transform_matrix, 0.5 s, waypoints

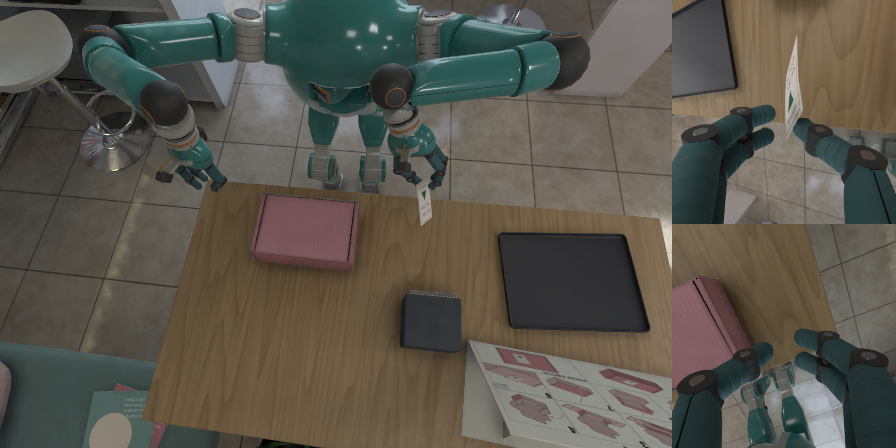R 497 -260 191, 10 -6 -99, -35 -94 3, 18, tips 0 -18 145, 12 17 147, -12 17 146. L 463 206 190, 23 38 -89, -12 -90 -41, 15, tips 0 16 146, 12 -16 146, -12 -16 147. Base. Camera 846 89 891, -36 -8 -93, -8 100 -5
right matrix: 0.931 -0.351 0.098 0.497 -0.346 -0.936 -0.064 -0.260 0.114 0.025 -0.993 0.191; gripper: 0.018; thumb: 0.000 -0.018 0.145; index: 0.012 0.017 0.147; middle: -0.012 0.017 0.146
left matrix: 0.964 -0.122 0.234 0.463 -0.206 -0.902 0.380 0.206 0.165 -0.415 -0.895 0.190; gripper: 0.015; thumb: 0.000 0.016 0.146; index: 0.012 -0.016 0.146; middle: -0.012 -0.016 0.147
base: 0.000 0.000 0.000

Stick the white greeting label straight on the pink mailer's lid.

right matrix: 0.957 -0.281 0.075 0.525 -0.278 -0.959 -0.054 -0.229 0.087 0.031 -0.996 0.190
left matrix: 0.864 -0.375 0.335 0.473 -0.497 -0.740 0.454 0.152 0.078 -0.559 -0.825 0.191; gripper: 0.016; thumb: 0.000 0.017 0.146
